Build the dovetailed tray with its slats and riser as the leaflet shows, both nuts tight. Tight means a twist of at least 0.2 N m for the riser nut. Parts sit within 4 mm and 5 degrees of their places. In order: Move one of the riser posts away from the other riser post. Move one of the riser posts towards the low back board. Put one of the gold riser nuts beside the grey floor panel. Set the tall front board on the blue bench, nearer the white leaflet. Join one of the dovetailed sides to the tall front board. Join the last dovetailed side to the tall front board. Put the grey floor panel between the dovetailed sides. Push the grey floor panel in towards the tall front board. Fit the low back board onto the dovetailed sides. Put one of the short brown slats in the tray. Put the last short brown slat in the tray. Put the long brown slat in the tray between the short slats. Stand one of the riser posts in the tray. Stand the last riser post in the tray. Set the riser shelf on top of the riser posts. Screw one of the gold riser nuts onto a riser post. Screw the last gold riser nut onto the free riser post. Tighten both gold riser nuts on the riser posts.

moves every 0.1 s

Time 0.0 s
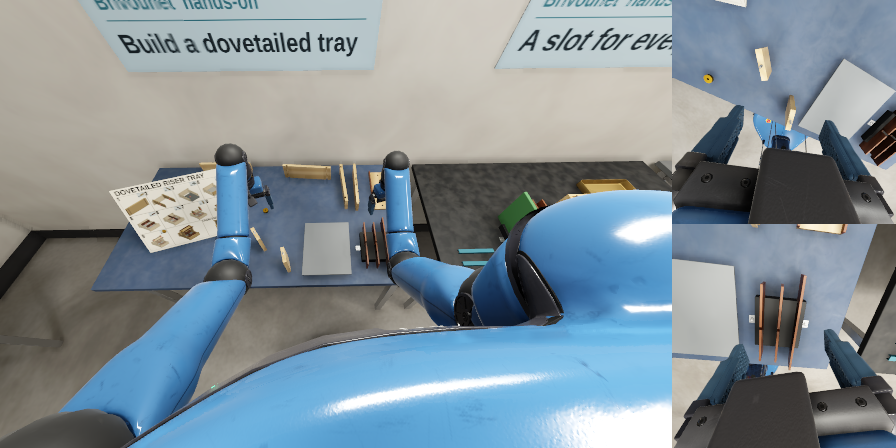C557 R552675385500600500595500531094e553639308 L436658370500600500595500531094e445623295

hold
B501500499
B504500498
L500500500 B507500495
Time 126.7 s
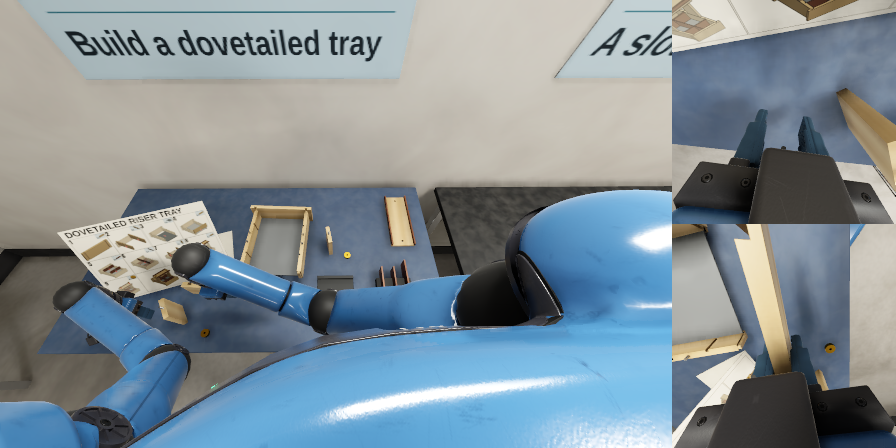C557 R429668301500600500496500400019e502632280 L344698290500600500600500496041e415640251

hold
R505503507
R511508515500500499500
R516513524
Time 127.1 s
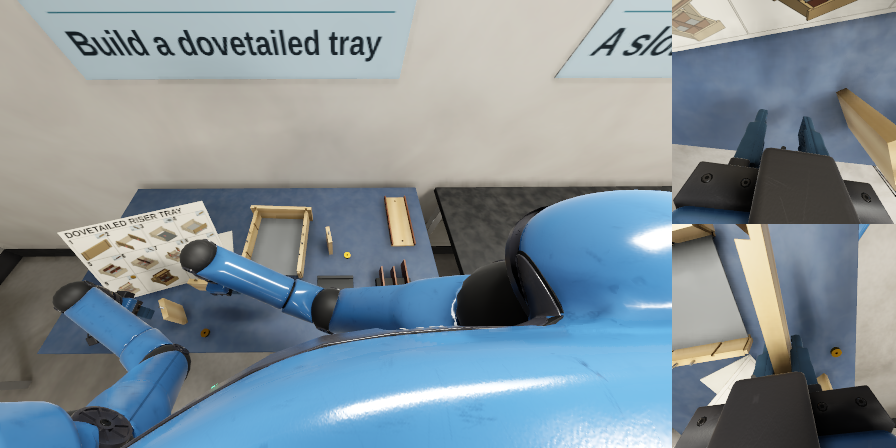C557 R432671306501600500496500400019e504633281 L344698290500600500600500496041e415640251

R520516531500500499500
R522518533
R522518532501500499500
R519517529501500499500
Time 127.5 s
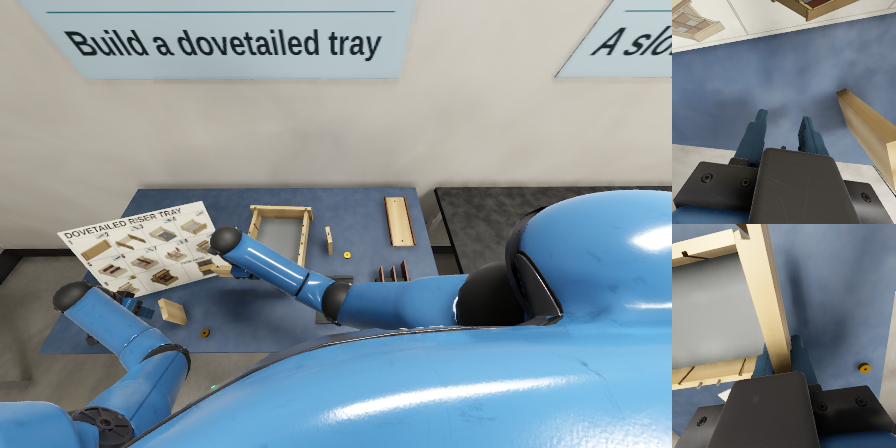C558 R441679320502600500496500400019e510636285 L344698290500600500600500496041e415640251

R516516523
R509515514500500499500
R504514505
R501507501
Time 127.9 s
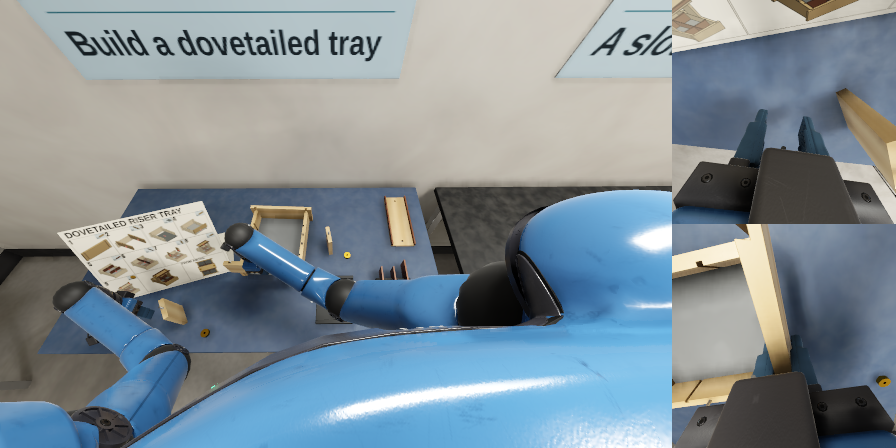C557 R445686326503600500496500400019e512636287 L344698290500600500600500496041e415640251

hold
hold
hold
R500501500
R500503500
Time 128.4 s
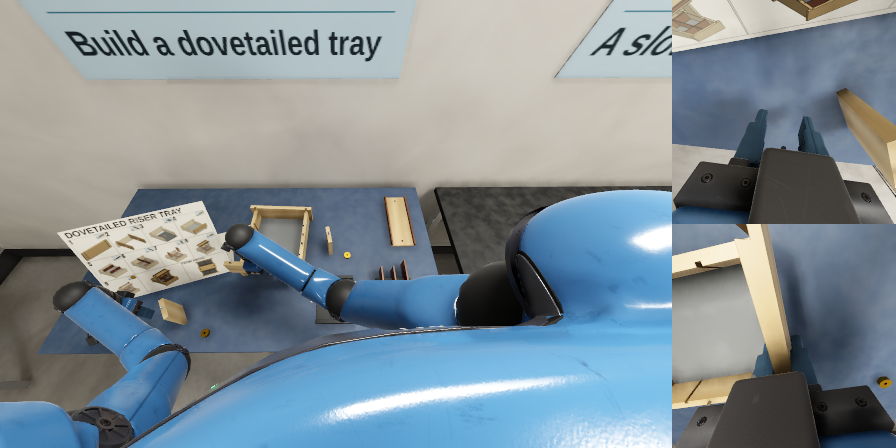C557 R444686326503600500496500400019e512636287 L344698290500600500600500496041e415640251

R500503500
R500502500
R501502499
R501502499
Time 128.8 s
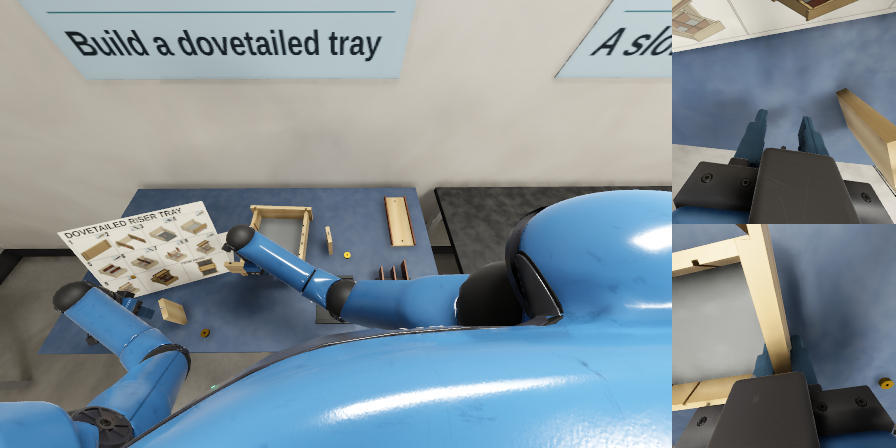C557 R444688326502600500496500400019e513637287 L344698290500600500600500496041e415640251

hold
hold
R502500500
R503499500
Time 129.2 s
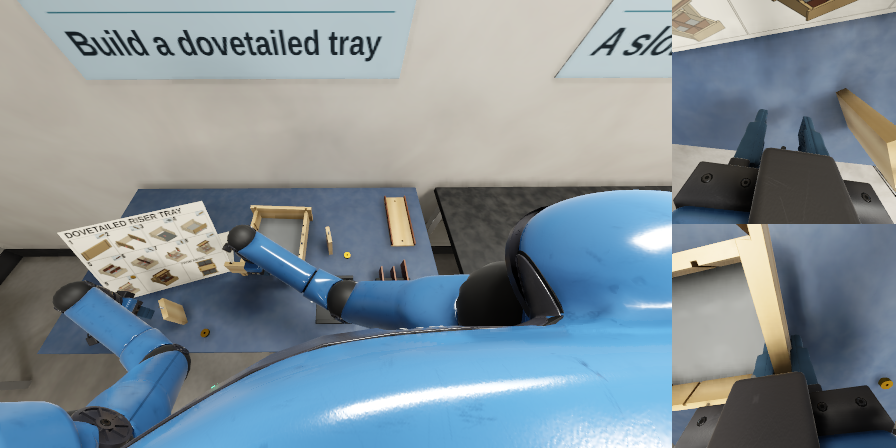C557 R444688326502600500496500400019e513637287 L344698290500600500600500496041e415640251

R502499501
R500500502
R498499502
R497498501
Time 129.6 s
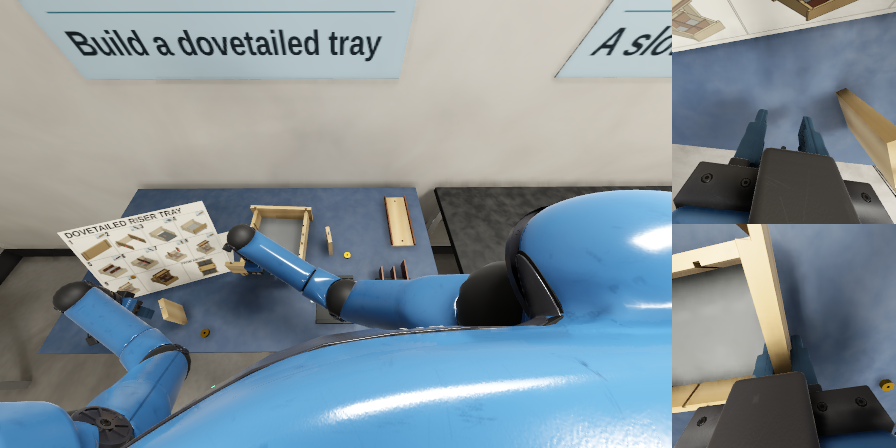C557 R445688326503600500497500400019e512636288 L344698290500600500600500496041e415640251

R497498499
R498499498
R500499497
R501499497
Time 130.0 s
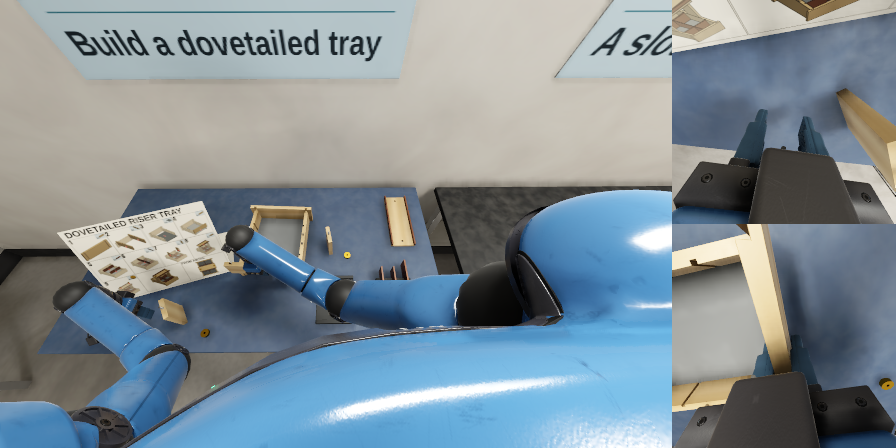C557 R444688325503600500496500400019e512636287 L344698290500600500600500496041e415640251

R502499498
R503499499
R502501501
R500502502
